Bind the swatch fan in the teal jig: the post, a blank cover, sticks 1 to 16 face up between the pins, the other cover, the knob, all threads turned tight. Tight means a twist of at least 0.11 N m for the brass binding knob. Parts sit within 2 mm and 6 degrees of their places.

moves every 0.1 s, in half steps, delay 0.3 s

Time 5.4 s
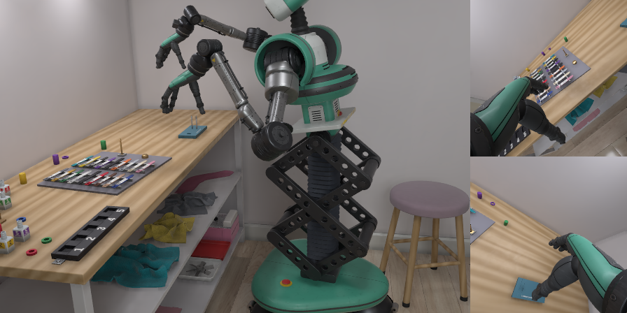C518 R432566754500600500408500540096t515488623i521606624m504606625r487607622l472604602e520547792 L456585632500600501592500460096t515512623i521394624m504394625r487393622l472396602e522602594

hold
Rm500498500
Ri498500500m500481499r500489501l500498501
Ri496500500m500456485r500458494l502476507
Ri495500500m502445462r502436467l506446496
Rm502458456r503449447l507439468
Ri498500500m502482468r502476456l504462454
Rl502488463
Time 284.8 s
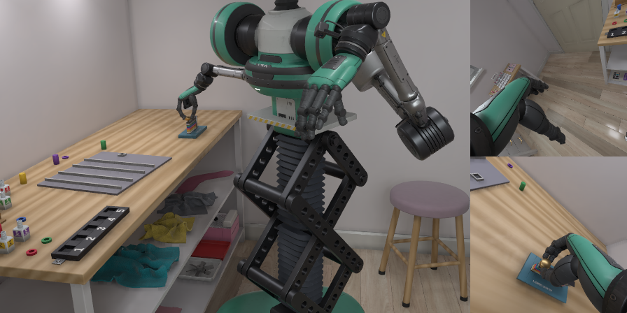C518 R445621765500600500403500524018t515530624i523564625m507563625r490542557l478541552e526570701 L538561479499600501579500561096t515512623i521394624m504394625r487393622l472396602e603578518

Rl500500499
hold
Ri499495499m500497499
hold
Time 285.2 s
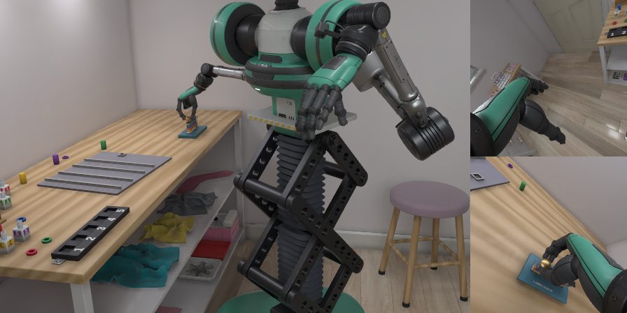C518 R445621765500600500403500524018t515530624i523563625m507563625r490543557l478541552e526571701 L538561478499600501579500561096t515512623i521394624m504394625r487393622l472396602e603578518

hold
Rt500507498i499496499m500498499
R500498502
R500496502l500500501
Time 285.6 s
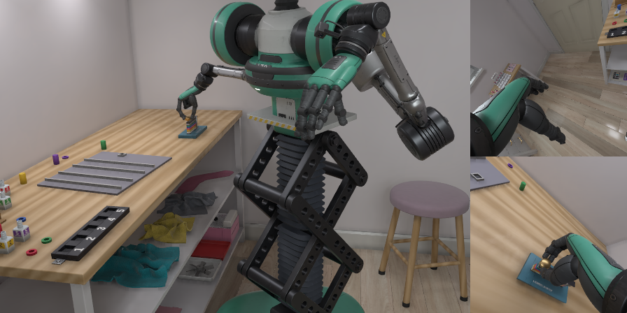C518 R445621765500600500403500524018t515530624i524563625m507563625r490543556l478541551e527571701 L538561479499600501579500561096t515512623i521394624m504394625r487393622l472396602e603578518

R498498502500498500500r500500501
R498500500
R500502500
R500504500
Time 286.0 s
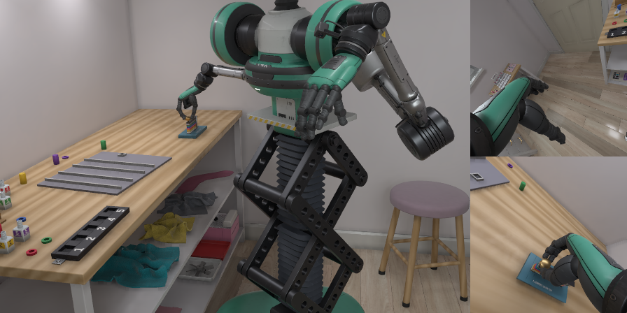C518 R445621765500600500403500524018t515530624i524563625m507563625r490543556l478541551e527570701 L538561479499600501579500561096t515512623i521394624m504394625r487393622l472396602e603578518

R500504500
R500506500
R500500500t501509498i499495499m499497500r500500499
Ri499494498m499496499l501500499
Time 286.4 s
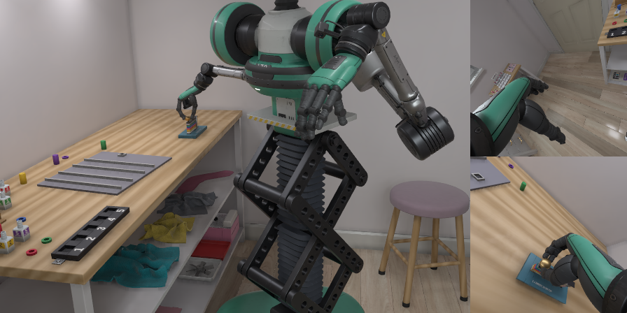C518 R445621765500600500403500523018t515530624i524563625m507563625r490543557l478541552e526570701 L538561479499600501579500561096t515512623i521394624m504394625r487393622l472396602e603578518

hold
hold
hold
hold
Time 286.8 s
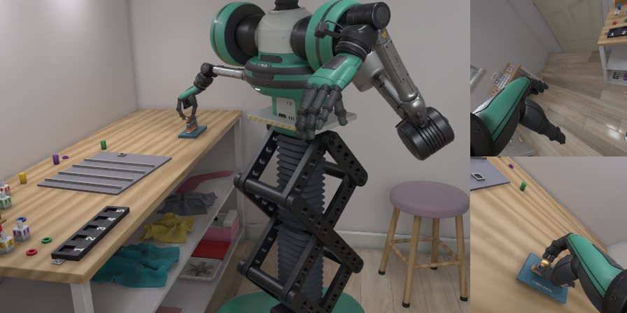C518 R445621765500600500403500523018t515531624i523564625m506563625r490543557l478541552e526570701 L538561479499600501579500561096t515512623i521394624m504394625r487393622l472396602e603578518

R500494500t501508498i500496499m500498500
R500488500t501507498
R500486500
R500488500
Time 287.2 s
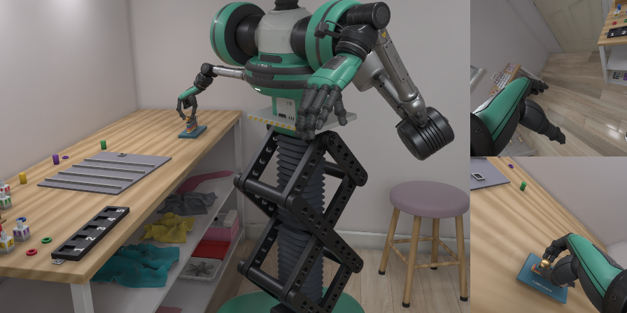C518 R445621765500600500403500523018t515530624i523563625m506563625r490543556l478541551e526570701 L538561479499600501579500561096t515512623i521394624m504394625r487393622l472396602e603578518

R500492500i499496499l500500501
Rt501506499
Rr500500501
hold
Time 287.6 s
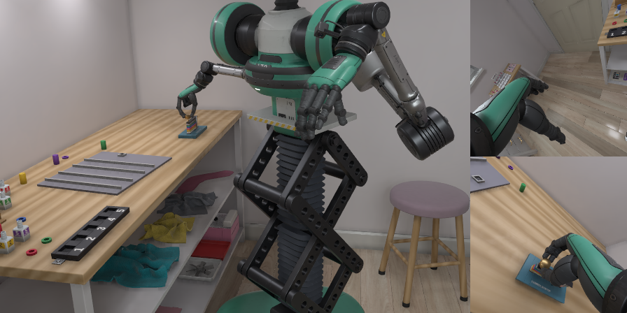C518 R445619765500600500403500523018t515530624i524563625m506563626r490543556l478541551e527570702 L538561479499600501579500561096t515512623i521394624m504394625r487393622l472396602e603578518

R500498502
R503500508m501498499
R503500516t501505499i499497499r500499501l501500501
R506500528m500499499
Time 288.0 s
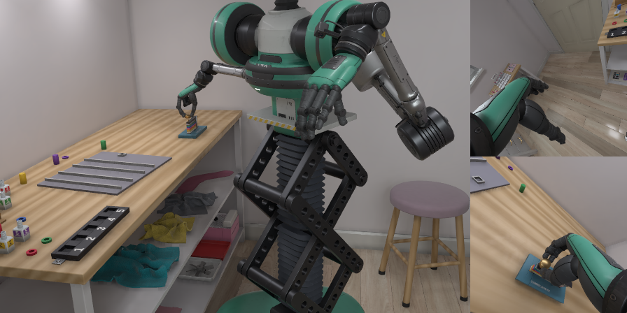C518 R445618765500600500403500523018t515530624i524563625m506563626r490543557l478541552e527570702 L538561479499600501579500561096t515512623i521394624m504394625r487393622l472396602e603578518

R509502535498502500500
R509510531r500500501l500499501
R504516522t500506498m500498499
R501514510t500507498i500496499
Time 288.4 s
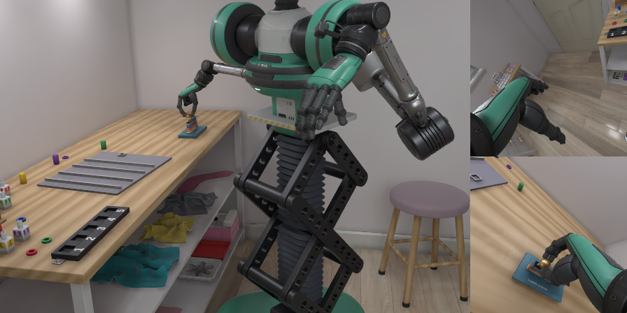C518 R446618768500600500403500523019t515530625i523564625m507563626r490542558l479541552e525569703 L538561479499600501579500561096t515512623i521394624m504394625r487393622l472396602e603578518

R500508502i500495499m500497499r499500499l500501499
R500504500t501507498r499500498
hold
Rl500500499
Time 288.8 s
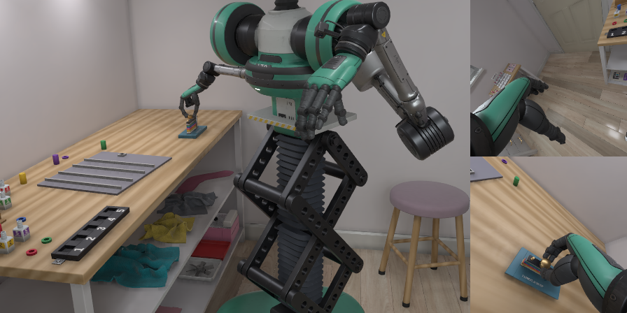C518 R447621773500600499403500523018t515530624i523564625m506563625r490542559l478540553e522569705 L538561479499600501579500561096t515512623i521394624m504394625r487393622l472396602e603578518

Rr500501499
hold
R500502498
hold
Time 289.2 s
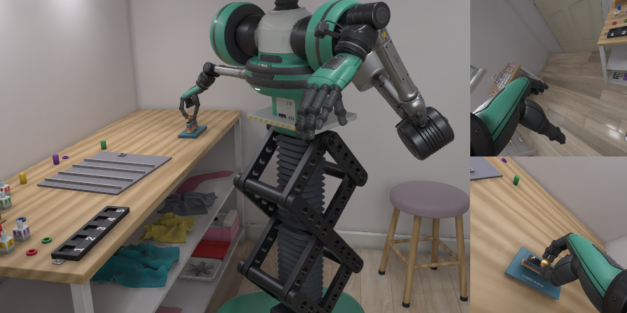C518 R447622773500600499403500524018t515530624i524563625m506563625r490543557l478541552e521569705 L538561479499600501579500561096t515512623i521394624m504394625r487393622l472396602e603578518

R500504500
hold
R500502500
R500502500
R502504500
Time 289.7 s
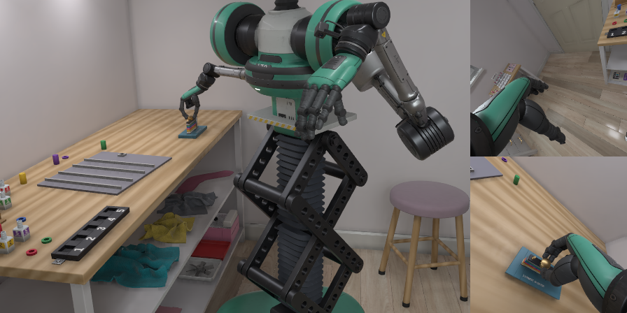C518 R447623773500600499403500524018t515530624i524563625m506563625r490543557l478541552e521569704 L538561479499600501579500561096t515512623i521394624m504394625r487393622l472396602e603578518

hold
R500504498
hold
R500504500
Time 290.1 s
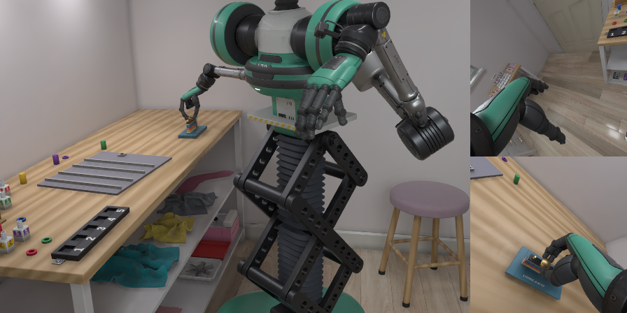C518 R447623773500600499403500523018t515531624i524563625m506563625r490543557l478541552e521569704 L538561479499600501579500561096t515512623i521394624m504394625r487393622l472396602e603578518

R500500500t501509498i499494498m500496499
Rr500500499l501501499
hold
hold
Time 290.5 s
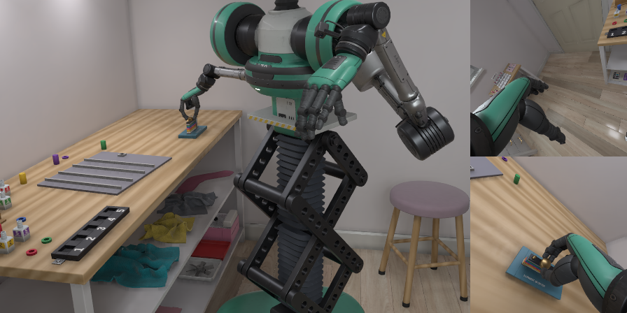C518 R447623773500600499403500524018t515531624i524563625m506563625r490543557l478541552e521569704 L538561479499600501579500561096t515512623i521394624m504394625r487393622l472396602e603578518

hold
hold
Rt501506499i499497499m500498499
Rt500501500i500499500m500499500
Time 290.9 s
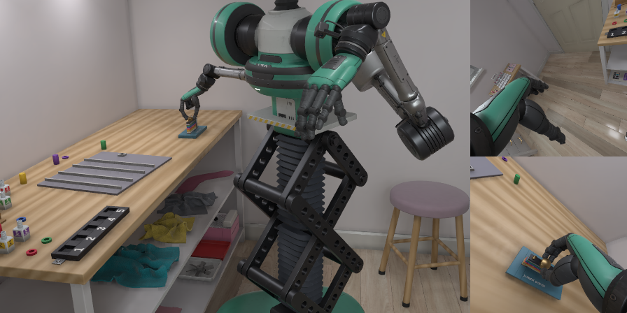C518 R447623773500600499403500524018t515530624i524563625m506563625r490543556l478542551e521569704 L538561479499600501579500561096t515512623i521394624m504394625r487393622l472396602e603578518

Rt500499500i500501500m500501500
Rt501501500i500499501m500499500r500498507l501498506
Rt501502500
Rt501504499i499499500m500497499r500498509l500498508
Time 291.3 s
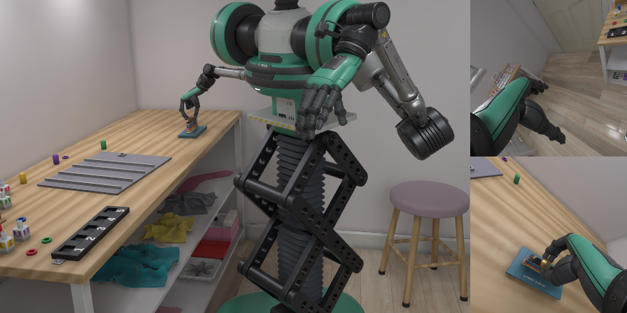C518 R447623773500600499403500524019t514530624i524564625m506563626r490543556l478542551e521569704 L538561479499600501579500561096t515512623i521394624m504394625r487393622l472396602e603578518

Rt501509498i499497498m500496498r500499503l500499503
Rm500496498r500501497l500500498
Rt500507499i500496499r500500497l501500497
Rt500510498i500495499m500495499r500500497
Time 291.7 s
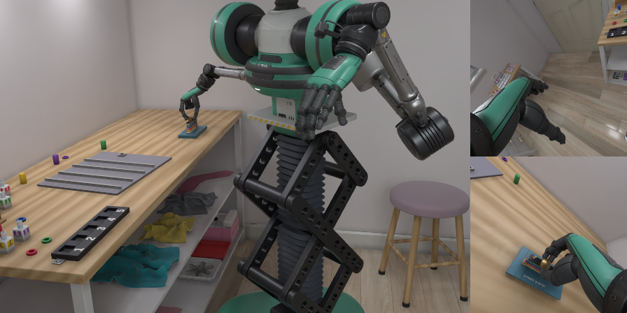C518 R447623773500600499403500524019t515530624i524564626m506563626r490540564l479539558e521569704 L538561479499600501579500561096t515512623i521394624m504394625r487393622l472396602e603578518

Rt500511497i499494498m500495498r500500497l501501498
Rt500509497i499495498
R500498500t500506498i499497499m500497498r500501497l500500498
R500490500t500505499i500498500m500498499l500501498
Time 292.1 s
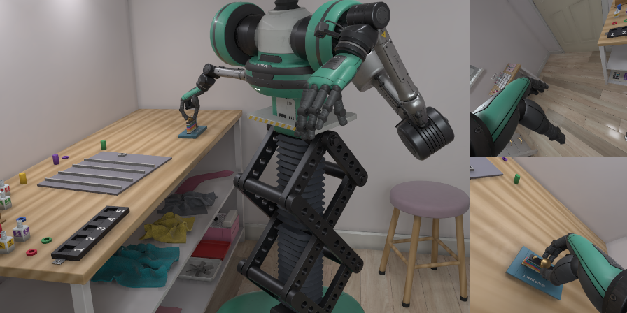C518 R447623773500600499403500524017t515531625i524564625m506562626r490540561l479539556e521569704 L538561479499600501579500561096t515512623i521394624m504394625r487393622l472396602e603578518

R500480498t500508498i500496499m500497499r500501499l500501499
R497476488t501511497i499494498m500495498r500501499l500501499
R494478476t501510497r500501499
R491488469i499496499m499495499r500501498l500500499
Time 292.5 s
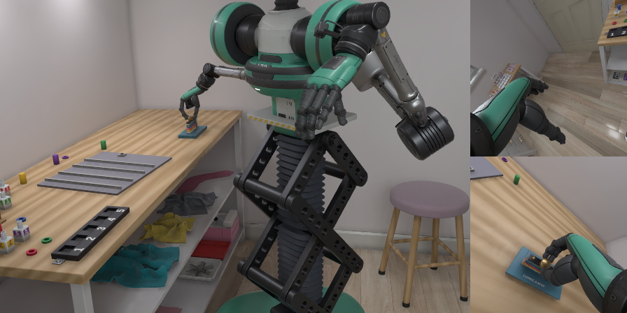C518 R447622773500600499403500524018t515530624i524564625m506563625r490541558l479541553e521569704 L538561479499600501579500561096t515512623i521394624m504394625r487393622l472396602e603578518

R491498467
R494504476t501511497i499495499
R497506490t501510498m500495498l500501499
Rt500509498
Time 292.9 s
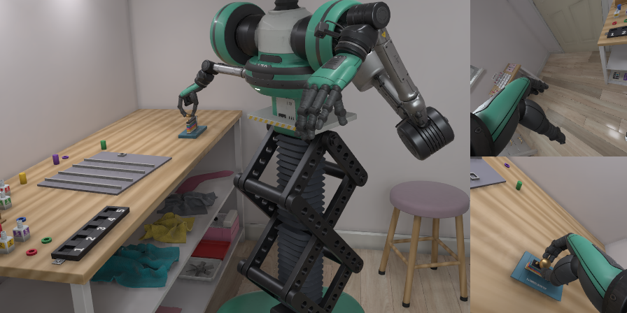C518 R446619768500600500403500524017t515531624i524564625m506562625r490543557l478541552e525569703 L538561479499600501579500561096t515512623i521394624m504394625r487393622l472396602e603578518

R500502500t500508498
R500500500t500507498i500496499m500497498
Rt500505498i500497499m500497499r500500501l501499501
Rt500504499i500498500m500498500r500499502l501499502
